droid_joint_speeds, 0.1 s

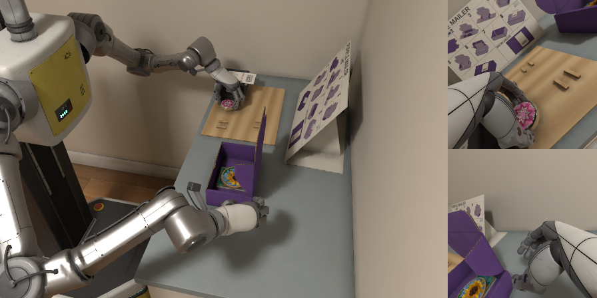R joints 34 51 -28 106 77 -45 48, 682 -167 929, -8 79 -61, 99 14 5, 39, tips 14 23 134, 25 79 135, 6 78 135, -11 79 131. L joints 1 46 -2 131 38 -80 21, 515 389 824, 3 0 -100, -98 17 -3, 53, tips 13 -15 134, 26 -84 135, 7 -84 135, -11 -46 61. Torso joints 664. Base. Camera 773 -782 1689, -17 72 -68, 97 22 -1

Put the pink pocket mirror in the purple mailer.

[0.00, 0.00, 0.00, 0.00, 0.00, 0.00, 0.00, 0.62, 0.000, 0.000, 0.000, 0.000, 0.000, 0.000, 0.000, 0.000, 0.000, 0.000, 0.000, 0.000, 0.01, 0.01, 0.01, 0.02, 0.02, -0.02, 0.01, 0.63, 0.000, 0.000, 0.000, 0.000, 0.000, 0.000, 0.000, 0.000, 0.000, 0.000, 0.000, 0.000, 0.000, 0.000, 0.000, 0.00]
